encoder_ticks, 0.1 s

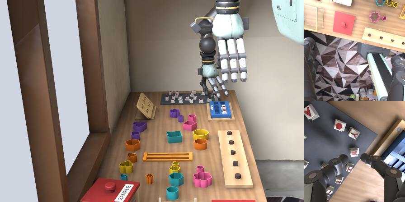R joints 38 89 -82 106 -48 -9 -13, 291 -505 46, -2 4 -100, -44 90 5, 20, tips 0 -20 145, 23 103 129, 0 18 147, -23 102 129. L joints -14 135 16 125 -60 32 -124, 417 356 409, 0 0 -100, 0 -100 0, 126, tips 0 76 145, 23 -74 147, 0 -74 147, -23 -74 147. Torso joints 800. Base. Camera 688 1465 726, -6 -94 -33, -100 8 -5
2484,3055,1116,3250,1497,1942,1895,20,0,-20,145,23,103,129,0,18,147,-23,102,129,1889,3579,2229,3469,1368,2416,635,126,0,76,145,23,-74,147,0,-74,147,-23,-74,147,800,0,0,2048

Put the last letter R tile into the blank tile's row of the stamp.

2477,3041,1111,3235,1508,1939,1888,20,0,-20,145,23,102,130,0,18,147,-23,102,129,1889,3580,2229,3468,1368,2416,635,126,0,76,145,23,-74,147,0,-74,147,-23,-74,147,800,0,0,2048
